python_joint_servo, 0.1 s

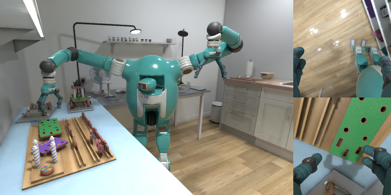R joints 92 113 -95 101 102 -78 33, 335 -568 113, -3 -7 -100, 88 -47 0, 72, tips 0 -45 146, 12 44 147, -12 44 147. L joints 139 99 -99 121 -57 100 -41, 316 314 299, 0 0 -100, 0 -100 0, 126, tips 0 75 145, 12 -74 147, -12 -74 147. Torso joints 476. Base. Camera 1250 3 414, -97 -3 -25, -3 100 0
right.servo_j([1.614, 1.969, -1.656, 1.763, 1.775, -1.367, 0.584])
right.gripper.move(0.072)
right.move_thumb(0.000, -0.045, 0.146)
right.move_index(0.012, 0.044, 0.147)
right.move_middle(-0.012, 0.044, 0.147)
left.servo_j([2.422, 1.729, -1.721, 2.111, -0.993, 1.745, -0.709])
left.gripper.move(0.126)
left.move_thumb(0.000, 0.075, 0.145)
left.move_index(0.012, -0.074, 0.147)
left.move_middle(-0.012, -0.074, 0.147)
torso.move(0.476)
base.move(0.000, 0.000, 0.000)

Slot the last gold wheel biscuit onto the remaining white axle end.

right.servo_j([1.622, 1.881, -1.624, 1.778, 1.748, -1.376, 0.541])
right.gripper.move(0.073)
right.move_index(0.012, 0.045, 0.147)
right.move_middle(-0.012, 0.045, 0.147)
